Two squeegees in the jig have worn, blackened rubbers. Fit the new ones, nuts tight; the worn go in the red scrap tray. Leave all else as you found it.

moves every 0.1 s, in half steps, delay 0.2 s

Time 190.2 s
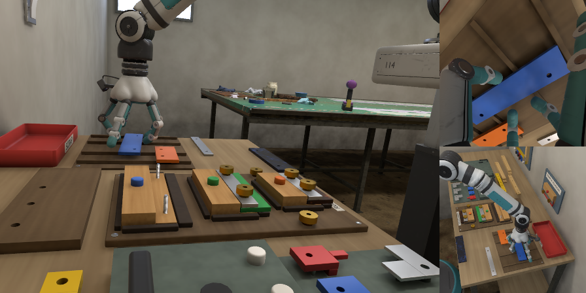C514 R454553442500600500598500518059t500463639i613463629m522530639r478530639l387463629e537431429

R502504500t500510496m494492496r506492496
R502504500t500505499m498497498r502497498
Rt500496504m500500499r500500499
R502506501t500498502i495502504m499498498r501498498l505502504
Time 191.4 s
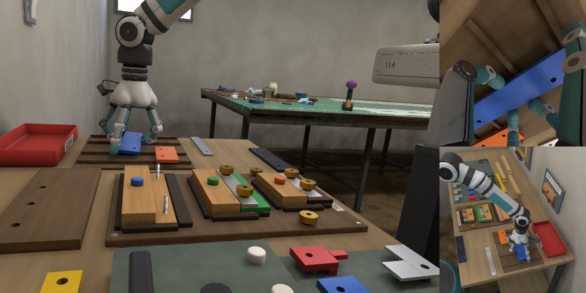C514 R454553442500600500598500518047t500468634i601467638m518525633r482526633l398467638e537432429

R505458495500488500500i494502503l506502504
R509464486500474500500
R514474466500454500500
R524486445500434500500
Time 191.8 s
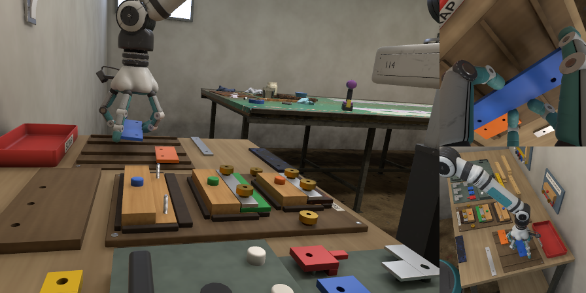C514 R455544441500600500596500527047t500468634i596469641m518525633r482526634l403468641e539425428

R532494427500416500500
R537498413500402498500
R540500408500396498500
R540498408498394500500
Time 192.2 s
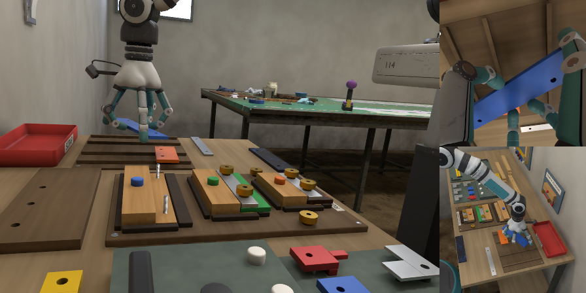C514 R460543429500600500571500570047t500468633i596469641m518525633r482526634l404468642e541420423

R540498410498392500500m500496499r500495497l502502501
R540498410500392500500
R540500408500394500500
R540500408500394498500
